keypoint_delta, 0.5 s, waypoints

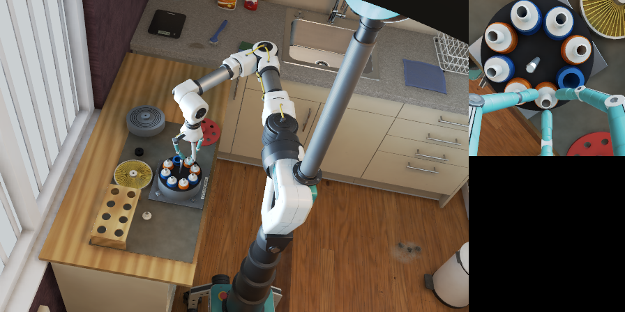R 36 1489 1187, 0 100 0, -29 0 96, 27, tips 0 -20 199, 17 10 199, -17 10 199. Base. Camera 1610, 11 77 63, 99 -14 0

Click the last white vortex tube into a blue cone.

R466423469487500502510501497t500500500i500500500m500500500 B500500500
